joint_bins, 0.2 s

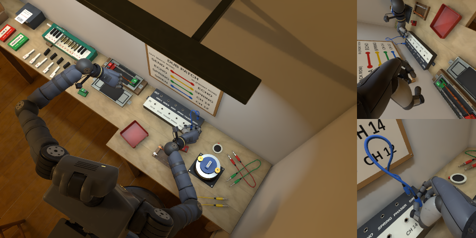R joints 25 18 -57 84 -31 -65 148, 612 -90 59, 71 39 -59, 49 -87 0, 0, tips 18 35 104, 19 56 106, 7 45 62, -10 43 56, -22 42 51. L joints 44 63 -40 97 90 -65 -90, 568 334 239, 57 12 -81, 10 97 22, 13, tips 17 -27 107, 17 -67 107, 6 -44 74, -10 -40 66, -21 -39 59. Torso joints 841. Base. Camera 53 -301 1647, 32 17 -93, 51 -86 2

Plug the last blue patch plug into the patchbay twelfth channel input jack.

128 129 129 134 130 124 124 0 126 115 135 125 140 136 128 128 128 128 128 128 128 128 128 128 129 128 129 128 128 128 34 128 128 128 128 128 128 128 128 128 128 128 128 128 128 128 128 128 128 128
